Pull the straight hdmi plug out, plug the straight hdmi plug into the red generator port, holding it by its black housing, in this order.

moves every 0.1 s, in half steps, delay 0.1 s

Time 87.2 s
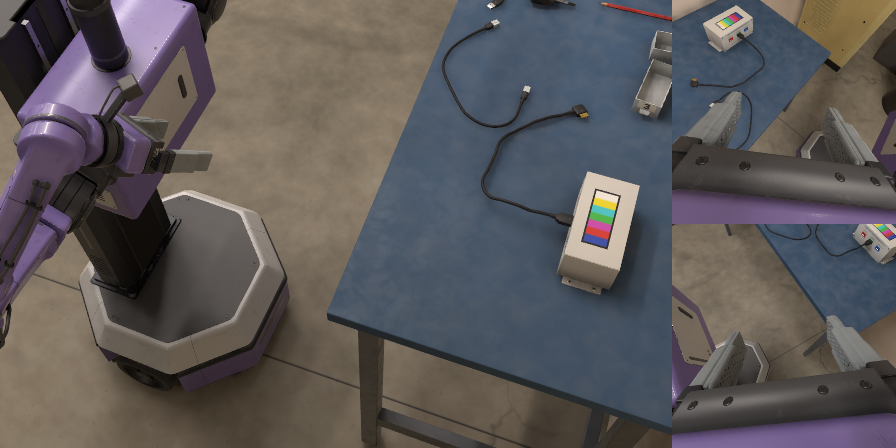C558 R432742436559568544570483431094e354764373 L522733538511562422402496483094e438714554

hold
B505500504
B516500512
B531501524
L510506498 B544501535
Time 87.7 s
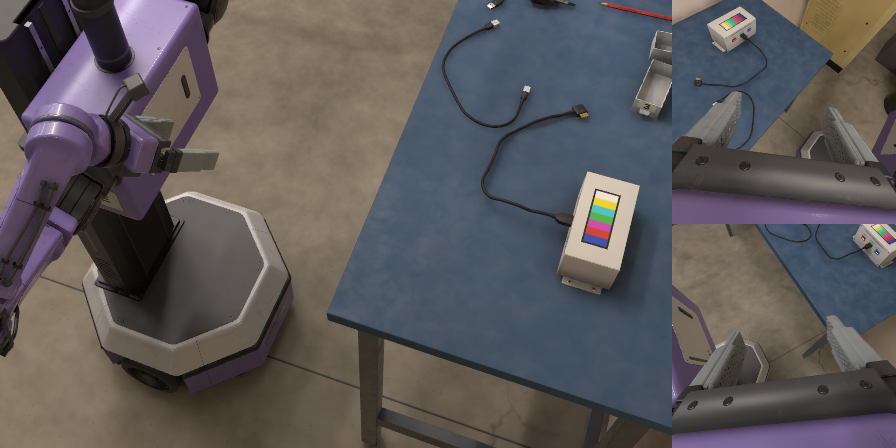C558 R436742436559567545572483433094e359764372 L524732540513562423402496481094e440714553

L511506501 B553502541
B557502544
R501500503 B555502543
B548502538
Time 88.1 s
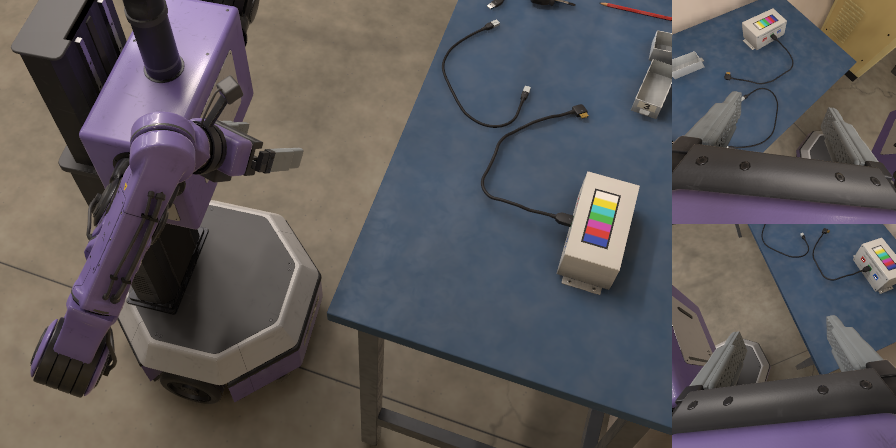C558 R467743436552568552580483442094e394764363 L541733550522562425405496469094e454714553

B537501529
B523501517
L493496497
R489496499
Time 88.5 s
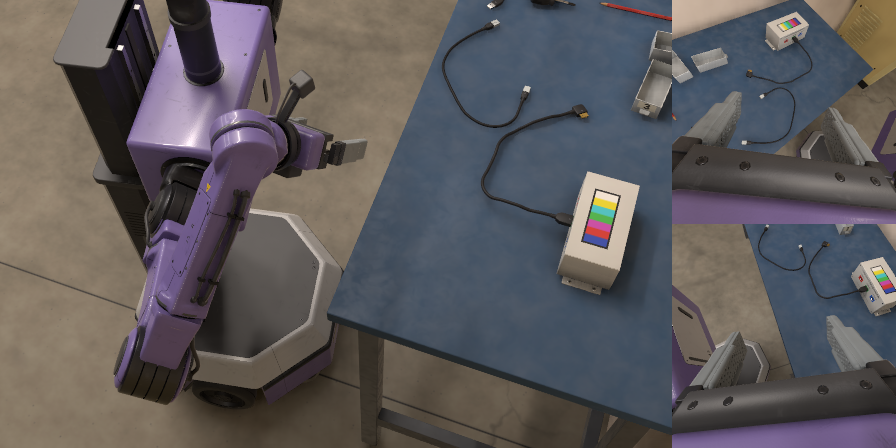C558 R486743438547568556584484448094e422764360 L551734558527562427408495462094e464714554

L492496498
hold
hold
hold
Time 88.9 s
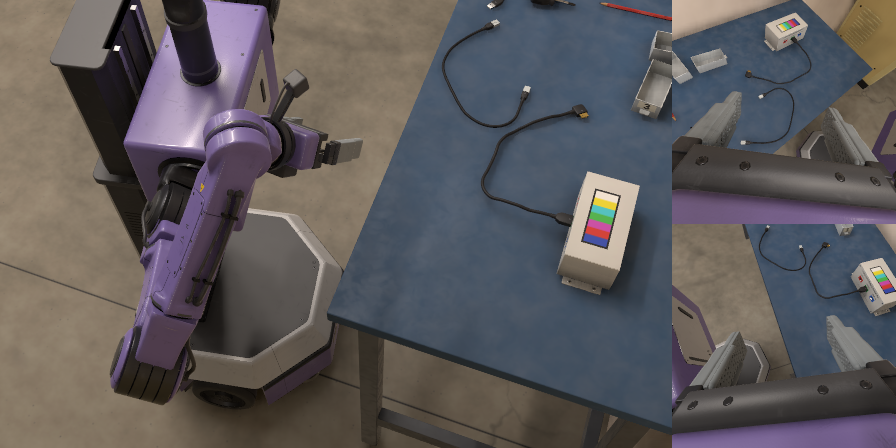C558 R484742438548568556584483448094e422764360 L550733557527562427408496462094e465714554

R498500499
hold
hold
L502500501
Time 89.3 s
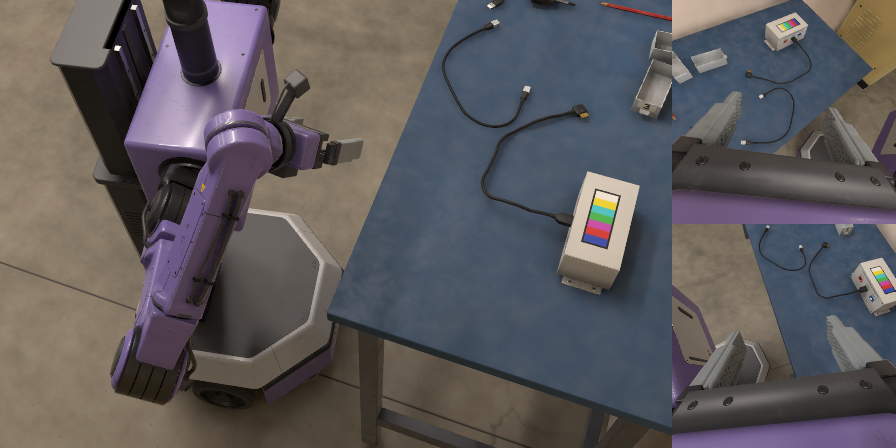C558 R484742438548568556584483448094e422764360 L550733557527562427408496462094e465714554

hold
hold
R518506504502508501497
R542516509501518503500
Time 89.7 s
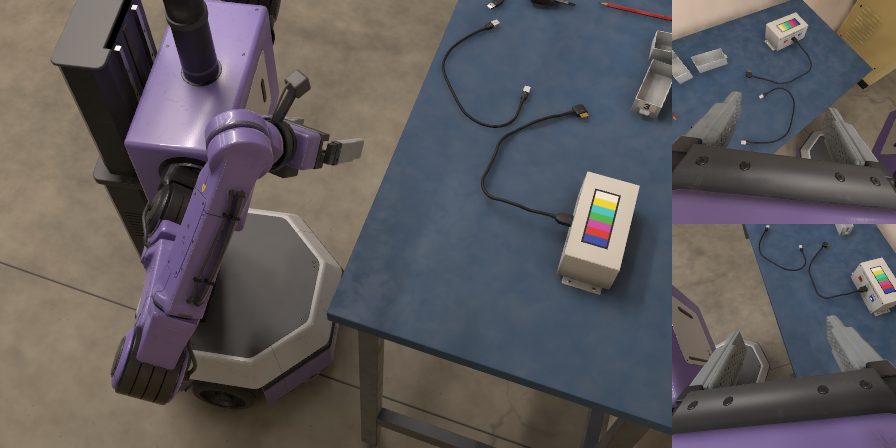C558 R485742438548568556584483448094e422764360 L550733557527562427408496462094e465714554

R568526514502528505496
R587532516501536507491
R595536518503540508500
R598538517504542506495
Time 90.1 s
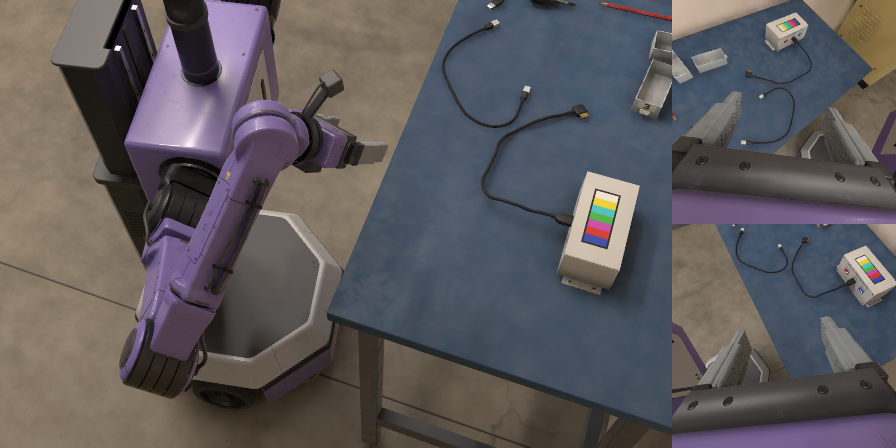C558 R495746440554569549575486436082e426761361 L550733557527562427408496462094e465714554

R598540517504542506500
R598540517504542506496
R596542516504542506500
R595544513504542506495
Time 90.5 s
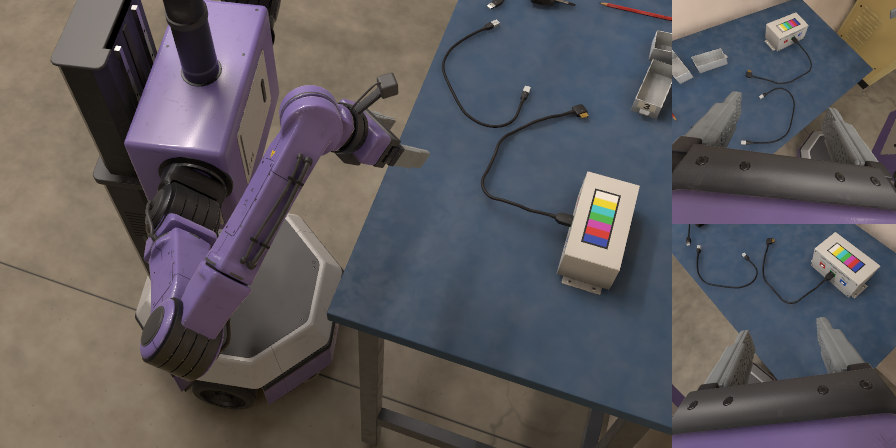C558 R513754443561571535557491418073e435753365 L550733557527562427408496462094e465714554

R595544513504542506500
R593544513504542506495
R593546513502542505500
R592550510502542505495
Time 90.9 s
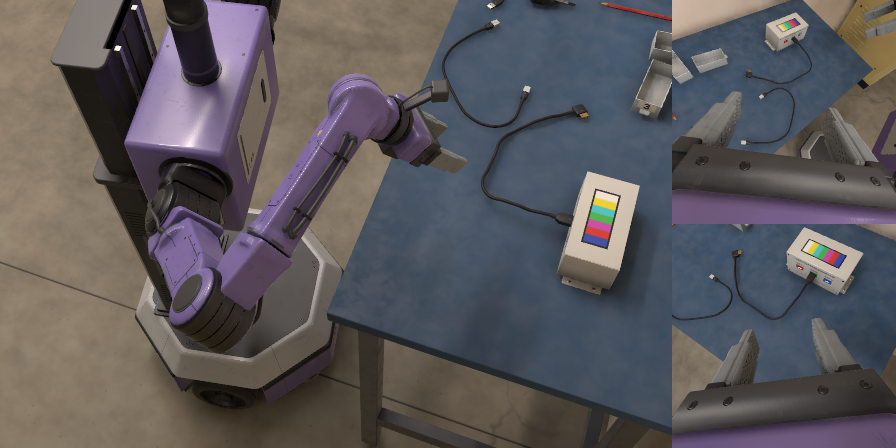C558 R533763446565574518531496405063e446746371 L550733557527562427408496462094e465714554

R591552509502540505500
R590554506504540506496
R588556506504542506500
R584560504503542508495
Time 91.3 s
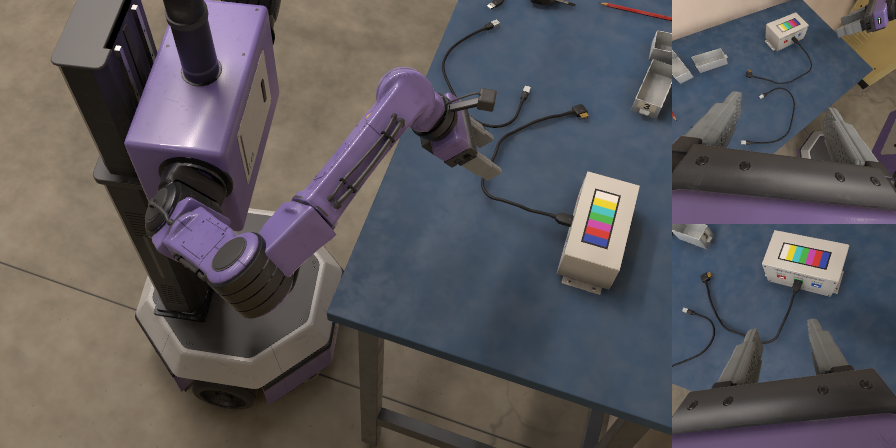C558 R549773447564577502506498400054e458742382 L550733557527562427408496462094e465714554

R581562500503542508500
R578564499504542506497
R567564494502538505500
R554560492501532503500
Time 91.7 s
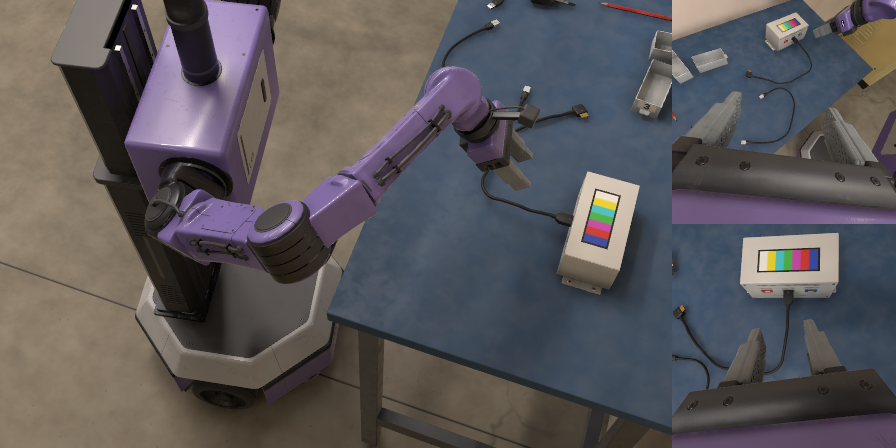C558 R564784448558580487479500402046e471742394 L550733557527562427408496462094e465714554

R537548491501524503500
R524536491501518503500
R511520494502510501500
R505510498500504500497
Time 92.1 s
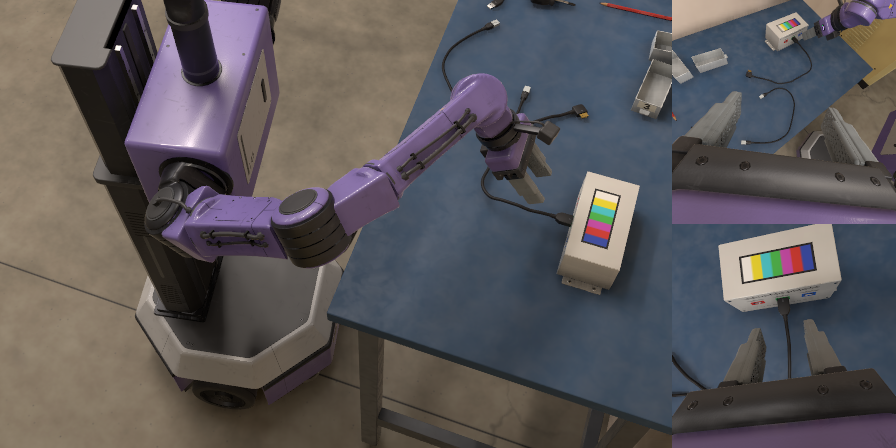C558 R571793446554582480465500406046e478745401 L550733557527562427408496462094e465714554

R503502499500502500497
R500498500
hold
hold
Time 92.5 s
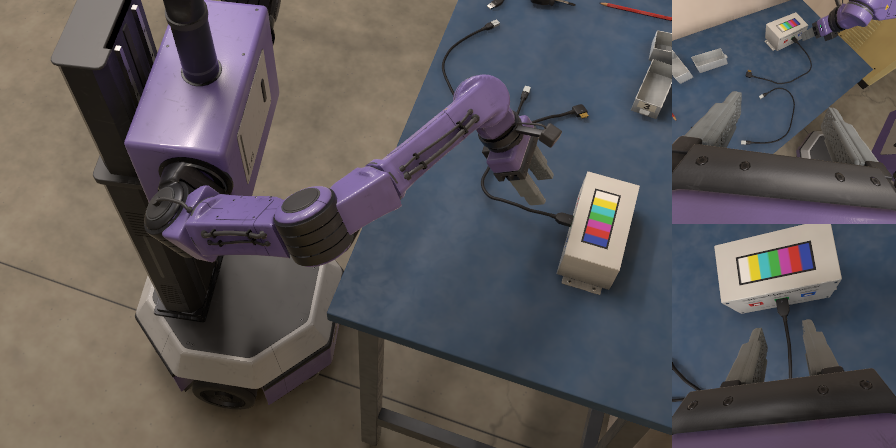C558 R571793446553582479464500407043e479745402 L550733557527562427408496462094e465714554

hold
R509516495
R519534493
R530558488501498498500
R538570485
